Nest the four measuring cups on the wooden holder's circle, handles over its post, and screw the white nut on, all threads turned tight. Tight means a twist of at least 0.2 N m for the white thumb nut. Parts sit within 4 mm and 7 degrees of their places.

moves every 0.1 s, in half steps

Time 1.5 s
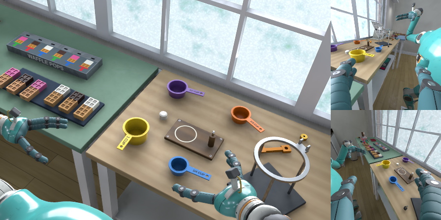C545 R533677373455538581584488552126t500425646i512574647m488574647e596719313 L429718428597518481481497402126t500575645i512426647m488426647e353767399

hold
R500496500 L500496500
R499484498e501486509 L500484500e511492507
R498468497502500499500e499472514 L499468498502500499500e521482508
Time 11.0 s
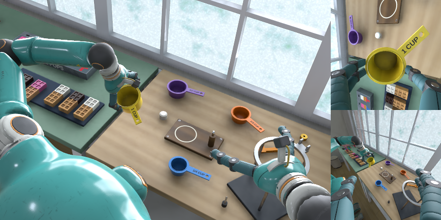C545 R552644369478538590595488529126t500425646i512574647m488574647e593689297 L481709469524592531457539419083t500550646i512450646m488451646e395669467

hold
B502500496
B509499483
B518497465
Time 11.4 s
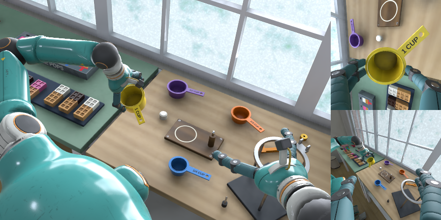C545 R553644367481538591596488525126t500425646i512574647m488574647e593689295 L486709470525592531454539420083t500550646i512450646m488451646e398669469

B526495450
B531494441
B533493438
B530494442
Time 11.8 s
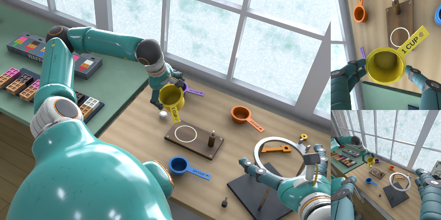C545 R568644359497538593599488508126t500425646i512574647m488574647e592689282 L520710473530592525440539430083t500550646i512450646m488451646e431669486

B524495452
B516497468
B507499486
hold
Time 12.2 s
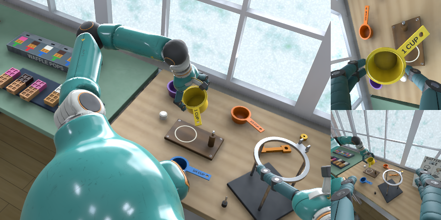C545 R573644355505538592599488500126t500425646i512574647m488574647e591689274 L535710471531592523434539435083t500550646i512450646m488451646e452669494

hold
hold
hold
hold
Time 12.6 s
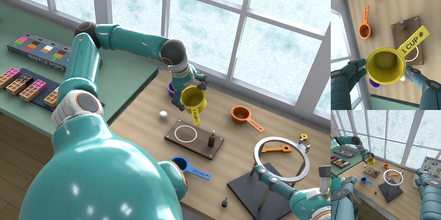C545 R573644355505538592599488500126t500425646i512574647m488574647e591689274 L534709471532592523435539435083t500550646i512450646m488451646e451669494

hold
hold
L499500491494488501500
L499502479487476501500
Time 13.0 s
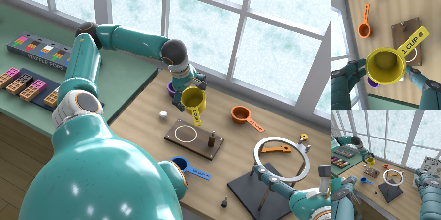C545 R572644355505538592599488500126t500425646i512574647m488574647e591689274 L534709470530593522439536430083t500550646i512450646m488451646e452669494

L499504471482464501500
L497504467478456502500
L496506463476450503500
L498510462475448506500
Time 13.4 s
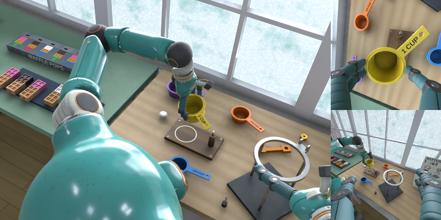C545 R573644355505538592599488500126t500425646i512574647m488574647e591689274 L533711462522596515467522408083t500550646i512450646m488451646e459671494

L498514462476446510500
L497516464478446513500e536500497
L498516469480450514500e530488496
L498514473483456515500e527494495
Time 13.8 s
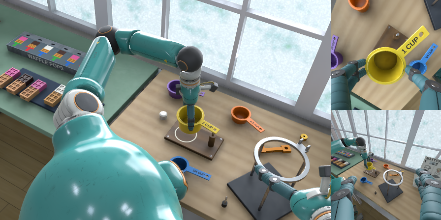C545 R573644355505538592599488500126t500425646i512574647m488574647e591689274 L532714454508600505504505400083t500550646i512450646m488451646e467672493

L499512479486466515500e526502496
L501510486489476513500e520496498
L500504493495486508500e511494498
L501498497
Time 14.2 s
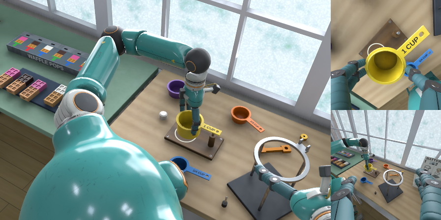C545 R573644355505538592599488500126t500425646i512574647m488574647e591689274 L532716452500600500519500402083t500550646i512450646m488451646e471671493

L499500498
hold
hold
hold
L499512522
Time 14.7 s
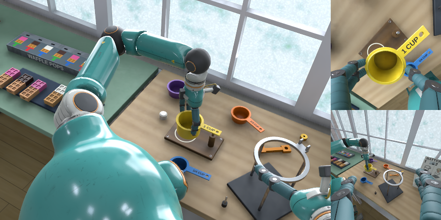C545 R573644355505538592599488500126t500425646i512574647m488574647e591689274 L532716451500600500519500402083t500550646i512450646m488451646e471671493

L499522540501500497500
L498522543502500496500
L499518533
L499518517
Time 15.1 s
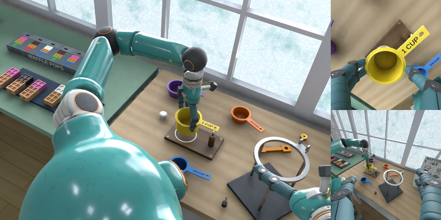C545 R573644355505538592599488500126t500425646i512574647m488574647e591689274 L531721460501600501519501402083t500550646i512450646m488451646e465673494

L500518504
L501518502
L500518500
L500518500
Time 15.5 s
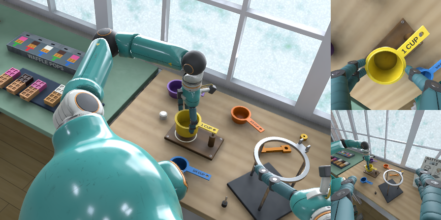C545 R573644355505538592599488500126t500425646i512574647m488574647e591689274 L531725460501600501519501402083t500550646i512450646m488451646e464675494

L502516499
L502516499
L500514500
L500512500
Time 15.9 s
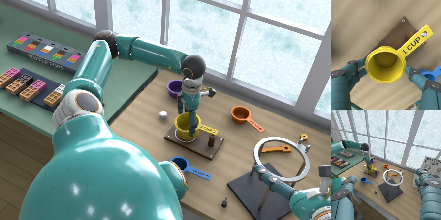C545 R573644355505538592599488500126t500425646i512574647m488574647e591689274 L532728460501600501519501402083t500550646i512450646m488451646e464676494

L500510500
hold
hold
hold
L498504501500502500500
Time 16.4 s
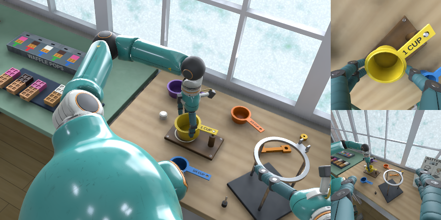C545 R573644355505538592599488500126t500425646i512574647m488574647e591689274 L532729460502600501519501402083t500550646i512450646m488451646e464677494

hold
L498504501
L498500501
hold
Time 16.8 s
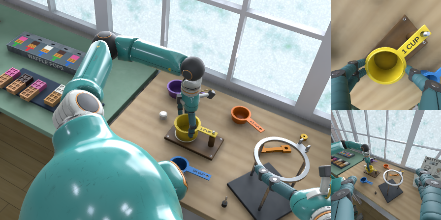C545 R573644355505538592599488500126t500425646i512574647m488574647e591689274 L531730461502600501518501402083t500550646i512450646m488451646e464677494

hold
hold
L500500500500502500500t500495500i500504500m500503500
Lt500499500i500500501m500500501
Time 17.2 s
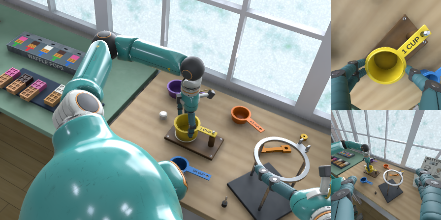C545 R573644355505538592599488500126t500425646i512574647m488574647e591689274 L531730461502600501517501401083t500550646i512450646m488450646e463677494

Lt500502500i500498500m500498500
L500494500t500503500i500497500m500497500
L500476500t500504500i500497500m500497500
L498458508502498496500t500507500i500493500m500493500
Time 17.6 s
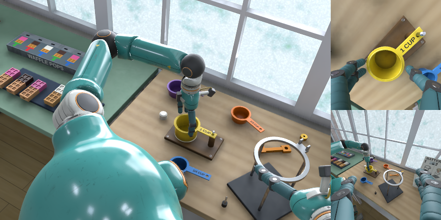C545 R573644355505538592599488500126t500425646i512574647m488574647e591689274 L531726461502600501517501401090t500554646i512446647m488447647e464676494

L494454536515496482500i500495500
L489458567525494468500
L483472596528492469500
L483486615526490477500
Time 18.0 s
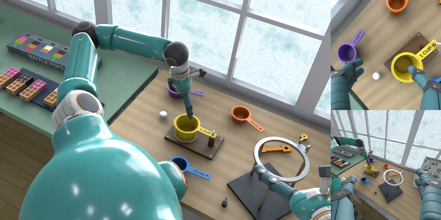C545 R572644355505538593599488500126t500425646i512574647m488574647e591689274 L529719478521596519524514404100t500559646i512442647m488442647e449669494

L487500625517490490500
L489508626506490499500
L491516620492490510500
L492520610481490519500e526510505
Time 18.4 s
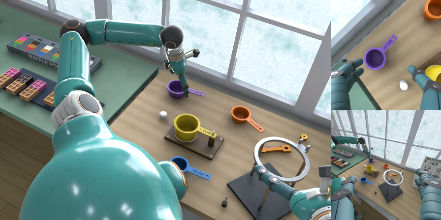C545 R573644355505538592599488500126t500425646i512574647m488574647e591689274 L526721505517596521531515406100t500559646i512442647m488442647e441667493

L495520589476494522500e544514506
L498518562476496519500
L499510533487498510500
L499504510498498504500
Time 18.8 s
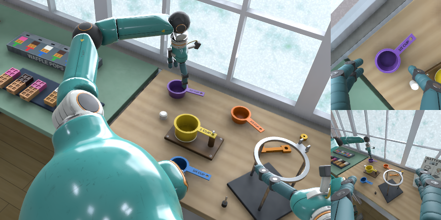C545 R573644355505538592599488500126t500425646i512574647m488574647e591689274 L525724517505600507532505405100t500559646i512442647m488442647e449670494

hold
hold
L499520498495500503500t500495500i500504500m500504500
L501538497490500506500t500494500i500505500m500505500
